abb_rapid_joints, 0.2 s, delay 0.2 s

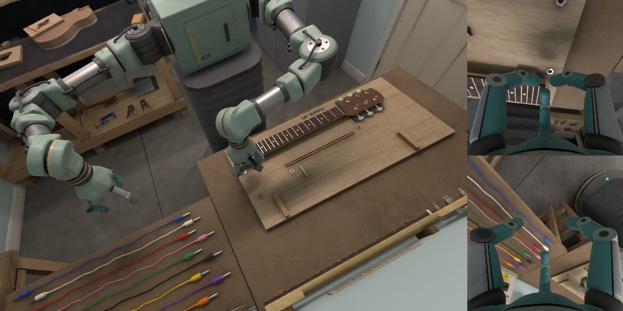R joints 92 77 -85 101 -129 120 52, 420 -485 164, 0 0 -100, -36 93 0, 80, tips 0 -48 147, 42 24 147, -42 24 147. L joints 87 0 -98 87 -122 99 6, 455 -86 62, 0 1 -100, 64 -77 -1, 18, tips 0 17 132, 15 -9 133, -14 -9 132. Torso joints 396. Base. Camera 825 -177 739, -53 9 -84, 41 90 -16
T_ROB_R: MoveAbsJ [92.3,77.1,-84.7,101.0,-129.0,119.6,52.3], vmax, fine, tool0;
T_ROB_R: g_MoveTo 80.0;
T_ROB_R: Set_thumb [0.0,-47.8,146.5];
T_ROB_R: Set_index [41.6,23.9,146.7];
T_ROB_R: Set_middle [-41.8,24.0,146.8];
T_ROB_L: MoveAbsJ [87.4,0.2,-97.7,86.6,-122.5,99.0,6.0], vmax, fine, tool0;
T_ROB_L: g_MoveTo 17.8;
T_ROB_L: Set_thumb [0.0,17.0,132.2];
T_ROB_L: Set_index [14.6,-8.5,132.6];
T_ROB_L: Set_middle [-14.4,-8.5,132.5];
Set_torso [395.8];
Set_base [0.0,0.0,0.0];

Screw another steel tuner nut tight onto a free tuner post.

T_ROB_R: g_MoveTo 79.8;
T_ROB_R: Set_thumb [0.0,-48.0,146.5];
T_ROB_R: Set_index [42.0,24.0,146.7];
T_ROB_R: Set_middle [-41.7,23.7,146.8];
T_ROB_L: MoveAbsJ [85.8,-1.4,-97.4,84.8,-123.9,98.6,11.2], vmax, fine, tool0;
T_ROB_L: g_MoveTo 18.1;
T_ROB_L: Set_thumb [0.0,17.1,132.3];
T_ROB_L: Set_index [14.4,-8.5,132.3];
T_ROB_L: Set_middle [-13.7,-7.9,132.4];
Set_base [0.0,-0.1,0.0];
